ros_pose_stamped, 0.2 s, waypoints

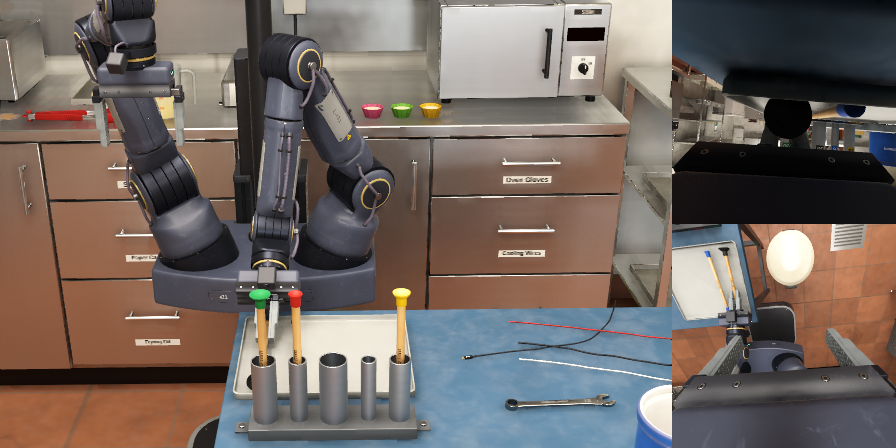R 418 -155 376, 0 0 -100, 0 -100 0, 110. L 442 30 24, 86 -1 -52, 1 100 0, 11. Base. Camera 1844 174 847, -92 -1 -40, -1 100 -1
right_pose: {position: {x: 0.4184, y: -0.1547, z: 0.3761}, orientation: {x: -1.000, y: 0.000, z: 0.001, w: 0.000}}
right_gripper: {position: 0.1100}
left_pose: {position: {x: 0.4420, y: 0.0297, z: 0.0239}, orientation: {x: 0.005, y: 0.871, z: -0.005, w: 0.492}}
left_gripper: {position: 0.0107}
base: {forward: 0.0000, left: 0.0000, turn_left: 0.000}

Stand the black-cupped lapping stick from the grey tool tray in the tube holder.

right_pose: {position: {x: 0.4185, y: -0.1551, z: 0.3760}, orientation: {x: -1.000, y: 0.000, z: 0.001, w: 0.000}}
left_pose: {position: {x: 0.4429, y: 0.0299, z: 0.0372}, orientation: {x: 0.006, y: 0.871, z: -0.006, w: 0.492}}
left_gripper: {position: 0.0005}
base: {forward: 0.0002, left: 0.0003, turn_left: 0.000}
